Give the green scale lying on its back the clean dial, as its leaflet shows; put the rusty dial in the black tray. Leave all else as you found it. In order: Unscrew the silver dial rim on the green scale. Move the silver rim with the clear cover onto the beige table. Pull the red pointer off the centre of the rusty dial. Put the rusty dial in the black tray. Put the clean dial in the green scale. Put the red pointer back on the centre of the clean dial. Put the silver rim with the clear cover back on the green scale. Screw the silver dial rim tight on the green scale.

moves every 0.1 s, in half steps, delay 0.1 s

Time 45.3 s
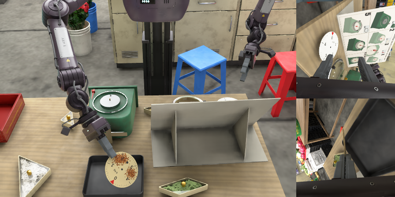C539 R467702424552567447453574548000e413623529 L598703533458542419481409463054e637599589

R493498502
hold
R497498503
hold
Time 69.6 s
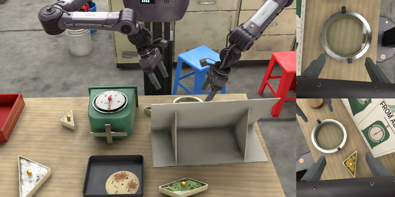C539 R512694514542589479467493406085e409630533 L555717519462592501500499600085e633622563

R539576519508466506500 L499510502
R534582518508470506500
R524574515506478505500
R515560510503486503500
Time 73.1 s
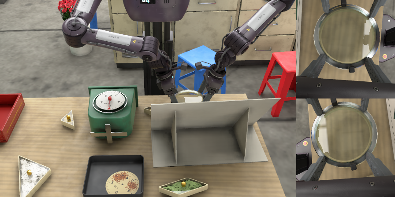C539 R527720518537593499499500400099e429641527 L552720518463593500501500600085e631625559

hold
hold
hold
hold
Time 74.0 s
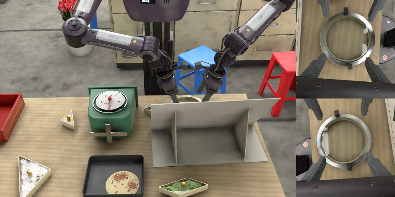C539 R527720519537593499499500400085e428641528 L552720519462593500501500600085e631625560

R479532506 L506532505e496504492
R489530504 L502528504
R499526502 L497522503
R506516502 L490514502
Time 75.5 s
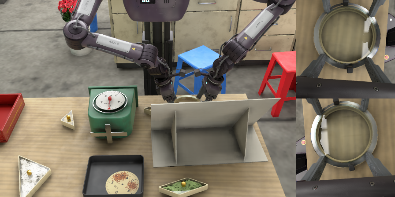C539 R525729520536593499499500400085e429644529 L551729519464593500500500600085e630627557

R509496502 L489496501
R509494502 L489494501
R512488502499500494506 L485488503
R513480503 L486480504
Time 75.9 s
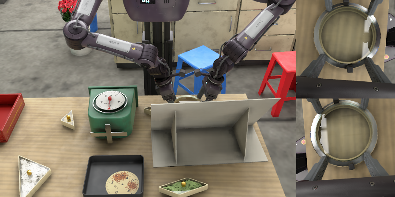C539 R525729520535594500499500400078e428644529 L552729519464593500500500600085e630627557

R512472505 L486474504
R510468503 L485470503
R509464502 L486466501
R509464502 L486464501
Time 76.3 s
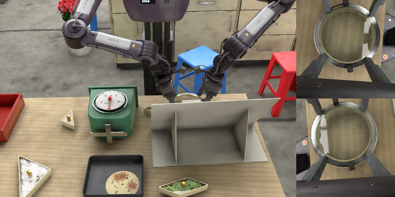C539 R525724520536593499499500400085e428643529 L552724520464593500500500600085e631626558

R509476502 L487476503
hold
R509494502
hold
R509492502 L489494501
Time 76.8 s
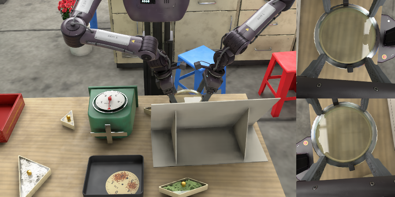C539 R525720520536593499499500400085e427641528 L552720519464593500500500600085e631624559

R504482501 L486482501
R502466501 L482466500
R496438499 L474440500
R487416497 L467418496
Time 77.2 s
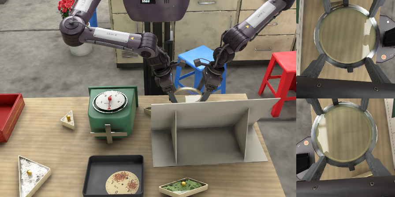C539 R524715519536593499499500400085e426639527 L550715519464593500500500600085e632623559

R475406493 L454406493
R464406491 L444406490
R447414485 L427416485
R434426482501498496500 L414428482e460492423
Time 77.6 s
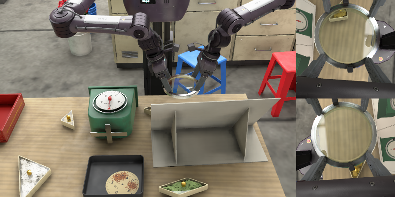C539 R516696517536593499498499400085e420630527 L542696517464593500500500600085e630620555

R422444478 L403444480e444496413
R415460477e425460544 L395458476
R410474478e428454550 L391474475
R408486476e433470556 L388484476
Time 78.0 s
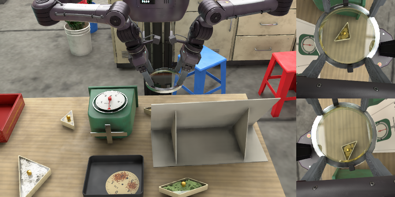C539 R497686512536593499499500400085e404621534 L523686512464593500500499600085e619619538

R407492475 L388490476
R407494475 L387492474
R407494475 L388492476
R408494476 L391492475
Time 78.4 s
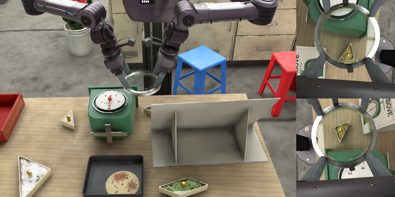C539 R474685506537593499499500400085e390616548 L500685506464593501500499600086e599621522

R412498477 L395498476
R421504479 L402502477
R434514482 L414510482
R449522487 L429516486
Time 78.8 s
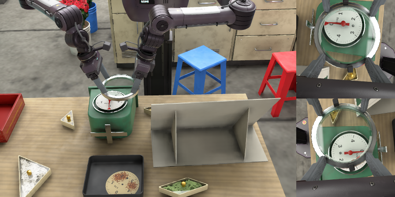C539 R453685500537593499499500400085e384615558 L480686500465593501501499600086e579620514

R466524491 L446520490
R479524494 L461520494
R496522499 L476520498
R507518504 L489516501
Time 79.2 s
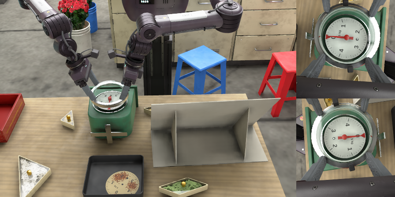C539 R444691498537593499499500400085e382615562 L470691498464593501500499600086e568622513

R512508505 L493506502
hold
hold
R512504505 L493502502
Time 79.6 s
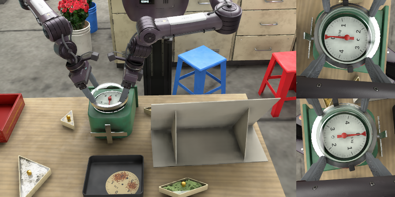C539 R444693498537593499499499400085e382616562 L470694498464593501501499600086e567623513

R512512505 L495508503
R513514503 L495512503
R513514503 L496512502
R513514503 L493512502
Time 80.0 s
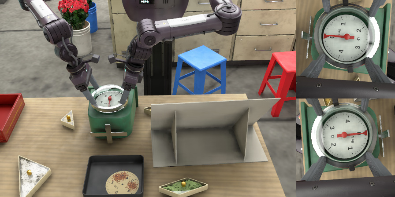C539 R444696498537593499499500400085e382617562 L471696498464593501501499600086e567625513

R512512505 L493510502
R512512505 L493508502
R510510503 L495506503
R503504503 L500502503
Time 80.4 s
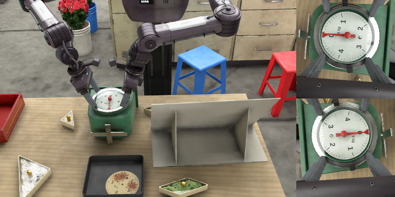C539 R444700498537593499499500400085e383618561 L471700498464593501501499600086e567626514

R495496503 L509496502
R487484503 L514480501
R484468500 L514466501
R490464502 L510464500
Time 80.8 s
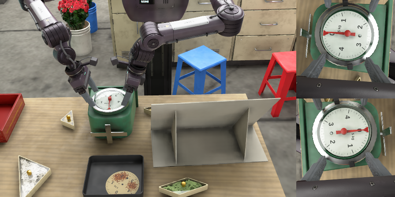C539 R442698498538593499499500400085e382618562 L472697497463593500501500600085e570626514

R497468503 L506470502
R502480501 L503482503
hold
R503498503
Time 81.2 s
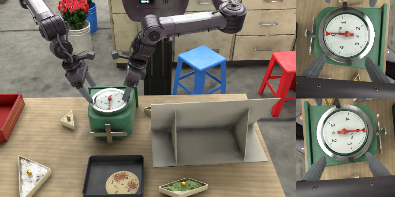C539 R441692498538593499499500400085e381616563 L473692498463593500501500600085e571623513

hold
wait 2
R503498503 L505498504
R506498502 L507498504
hold
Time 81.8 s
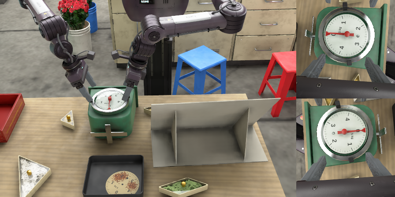C539 R441692498538593500499500400085e381616563 L473692498463593500501500600085e571623513

R503498503
hold
hold
R501498498501500506460e507492482 L509486502499496507500
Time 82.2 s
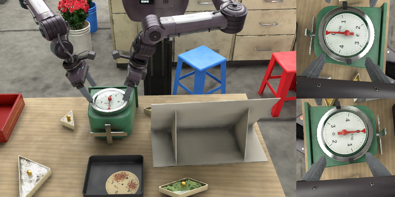C539 R442692498538593500499500400085e382616563 L474692498463593500501500600085e572623513

R499496492500500513460 L519472502497494516500
R501494483499500520460 L535462505495490525500
R501494480500500526460e525482451 L546454510495488532500
R499494479498500527460e527470448 L553456517496488536500
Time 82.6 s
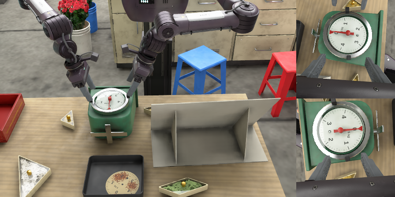C539 R441692495528596500499500400057e384614559 L479686498450587496495502600085e583625516

R495492478498500527460 L557462526496488536500
R494494479501500527460e536470447 L557466531495488535500
R495496481500500526461e544464446 L557466534495488535500
R499504486499500520500e532474461 L560466534496488536500
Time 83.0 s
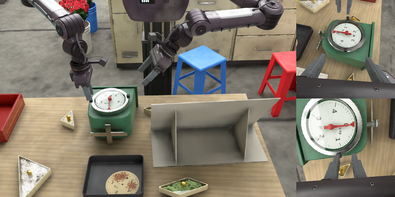C539 R440691489505600500499500400010e392606545 L493676504428568486483503598085e615630536

R502514494500500510500e524492473 L560466531496488533500
R503516500e515496484 L545472524497490526500
R500514503e510494490 L529482516498494519500
R499508502e504498495 L514492509498498512500
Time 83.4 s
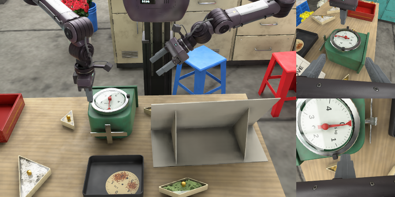C539 R441694488500600500499500400000e395604542 L503671509418553479475501597085e628628553

R499504502500500500500 L503498503
R499500502
hold
hold
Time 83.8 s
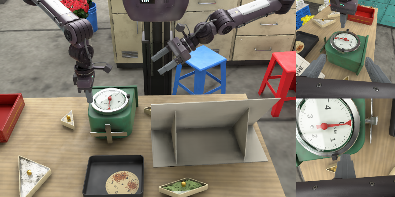C539 R440695488500600500499500400000e395604542 L504670509416550478475500597085e630626557

hold
hold
hold
hold
R499508502
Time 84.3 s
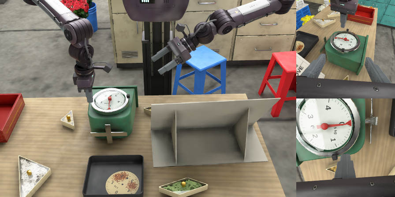C539 R440694488500600500499500400000e395604542 L504670509416550478475500597085e630626557

R499518502e509496492
R500522503e510494490
R499518504e504502495
R494512513499502502500e499500502
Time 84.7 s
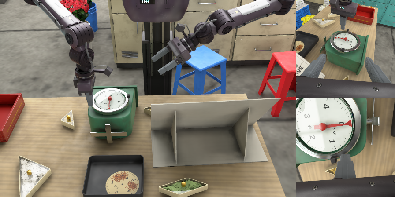C539 R440698488500600500499500400000e396603541 L504670509416550478475500597085e630627557

R489504530499504502500
R488498555500510500500
R494498577500516500500
R510498586500526500500
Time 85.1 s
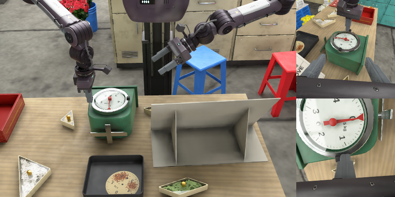C539 R438700497500600500494500400000e392604545 L504670509416550478475500597085e630627557

R527498581500534500500
R538500567500536500500
R546500551501536498500
R555500537501536498500 L502500501
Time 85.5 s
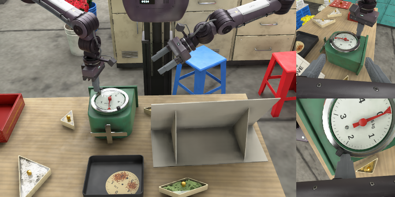C539 R445700513500600499469499405000e387606552 L504670510416550478475500597085e630627557

R558500527500536500500
R560500518500536500500e539492452
R562498507500536500500e546478447
R562498494500536500500e552486447
